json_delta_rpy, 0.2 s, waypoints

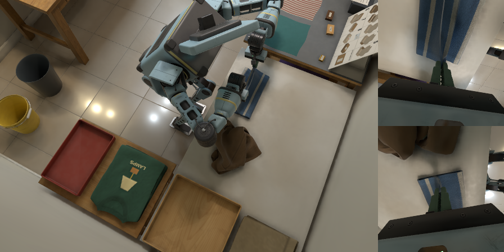R 402 -124 97, 14 0 -99, -99 0 -14, 3. L 399 137 99, 14 -1 -99, -99 0 -14, 4. Base. Camera 548 -854 1543, -20 31 -93, 89 46 -4

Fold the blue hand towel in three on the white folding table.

{"right": {"position": {"x": -18.2, "y": 0.3, "z": -19.0}, "rotation": {"roll": 0.0, "pitch": -1.0, "yaw": 0.5}, "grip": 0.06}, "left": {"position": {"x": -18.2, "y": 0.3, "z": -18.0}, "rotation": {"roll": 0.0, "pitch": -1.0, "yaw": 0.0}, "grip": 0.00}, "base": {"forward": 0.1, "left": 0.1, "turn_left": 0.0}}
